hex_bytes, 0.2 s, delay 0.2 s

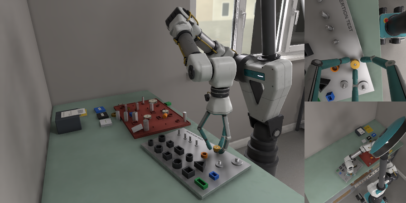R 217 429 648, 1 100 -1, 96 -1 -26, 33, tips 0 -23 199, 20 12 200, -20 11 199. Base. Camera 1301, -2 34 94, 100 5 0

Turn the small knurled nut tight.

8008008008007FF2FDCF6800800800800800800800800800800800800
